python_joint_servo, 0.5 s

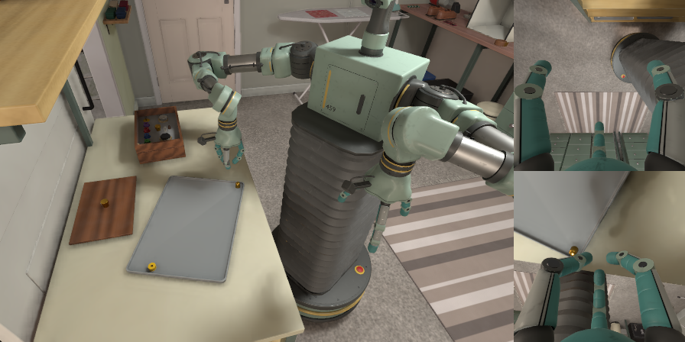R joints 73 58 -82 133 -138 112 -3, 359 -251 80, 0 0 -100, -75 -66 0, 25, tips 0 -21 146, 18 10 147, -17 10 146. L joints 102 60 -82 129 -117 124 -62, 363 269 240, 0 0 -100, 0 -100 0, 142, tips 0 82 147, 71 -41 147, -71 -41 147. Torso joints 391. Base. Camera 870 397 764, -53 -53 -66, -72 69 3
right.servo_j([1.279, 1.008, -1.428, 2.325, -2.402, 1.957, -0.061])
right.gripper.move(0.025)
right.move_thumb(0.000, -0.021, 0.146)
right.move_index(0.018, 0.010, 0.147)
right.move_middle(-0.017, 0.010, 0.146)
left.servo_j([1.777, 1.045, -1.436, 2.255, -2.049, 2.170, -1.088])
left.gripper.move(0.142)
left.move_thumb(0.000, 0.082, 0.147)
left.move_index(0.071, -0.041, 0.147)
left.move_middle(-0.071, -0.041, 0.147)
torso.move(0.391)
base.move(0.000, 0.000, 0.000)

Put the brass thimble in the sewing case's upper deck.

right.servo_j([1.241, 0.832, -1.454, 2.292, -2.483, 1.978, 0.077])
right.move_thumb(0.000, -0.020, 0.147)
right.move_index(0.018, 0.010, 0.146)
right.move_middle(-0.018, 0.010, 0.146)
left.servo_j([1.777, 1.046, -1.435, 2.257, -2.048, 2.169, -1.086])
